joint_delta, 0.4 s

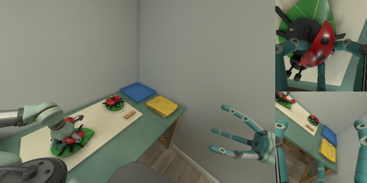R joints 33 53 -18 126 -81 57 -149, 425 -119 293, 23 97 -12, 96 -20 18, 142, tips 0 -82 147, 71 41 147, -71 41 147. L joints 59 117 -82 137 -123 76 -70, 189 507 81, 8 8 -99, 28 -96 -6, 52, tips 0 34 137, 31 -17 136, -29 -16 136. Torso joints 267. Base. Camera 101 43 585, 75 40 -53, 47 -88 0

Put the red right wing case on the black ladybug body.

R501500500500500500500500 L505516468502490477528485t500497499i493503498m507501498 B500500500
